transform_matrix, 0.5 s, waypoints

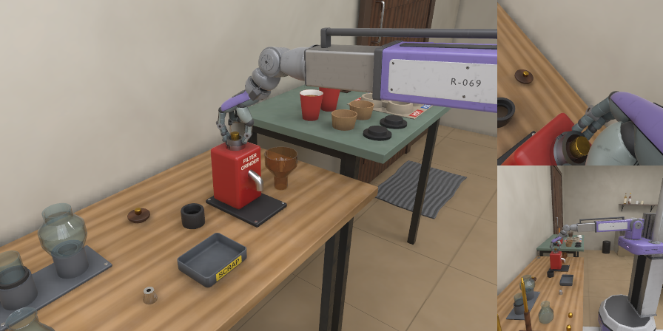R 765 -102 197, 0 0 -100, 100 5 0, 38, tips 15 19 121, 23 72 123, 6 72 122, -8 30 74, -17 31 66. Base. Camera 241 734 620, 45 -77 -46, -87 -49 -3
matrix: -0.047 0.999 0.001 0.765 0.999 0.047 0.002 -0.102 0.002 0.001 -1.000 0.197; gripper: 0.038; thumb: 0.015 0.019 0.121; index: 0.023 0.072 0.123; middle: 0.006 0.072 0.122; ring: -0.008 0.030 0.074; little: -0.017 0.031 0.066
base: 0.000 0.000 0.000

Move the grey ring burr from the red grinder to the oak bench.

matrix: -0.038 0.999 0.001 0.764 0.999 0.038 0.002 -0.101 0.002 0.001 -1.000 0.221; gripper: 0.023; thumb: 0.016 0.035 0.118; index: 0.022 0.063 0.122; middle: 0.006 0.062 0.120; ring: -0.008 0.028 0.067; little: -0.016 0.030 0.059
